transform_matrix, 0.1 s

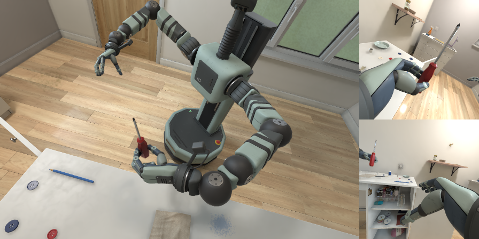R 550 -180 852, 11 79 -60, 88 20 43, 81, tips 13 -10 103, 18 89 104, 3 90 105, -11 90 102. L 621 263 929, -13 -94 -32, -99 10 11, 17, tips 13 -24 104, 20 -54 105, 5 -54 105, -8 -36 47. Camera 716 444 1333, -46 -43 -78, -80 57 17
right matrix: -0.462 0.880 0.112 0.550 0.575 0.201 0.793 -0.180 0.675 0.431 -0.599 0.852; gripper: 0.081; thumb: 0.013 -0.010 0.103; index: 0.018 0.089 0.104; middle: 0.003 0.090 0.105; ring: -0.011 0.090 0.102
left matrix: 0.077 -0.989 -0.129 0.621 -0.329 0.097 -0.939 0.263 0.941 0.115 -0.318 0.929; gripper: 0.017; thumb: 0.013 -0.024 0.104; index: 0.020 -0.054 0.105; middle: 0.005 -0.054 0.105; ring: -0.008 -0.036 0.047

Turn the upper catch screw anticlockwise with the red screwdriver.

right matrix: -0.462 0.879 0.113 0.550 0.575 0.201 0.793 -0.180 0.675 0.432 -0.598 0.852
left matrix: 0.229 -0.969 -0.091 0.630 -0.250 0.031 -0.968 0.253 0.941 0.244 -0.235 0.934; gripper: 0.002; thumb: 0.015 -0.047 0.095; index: 0.018 -0.041 0.101; middle: 0.004 -0.042 0.099
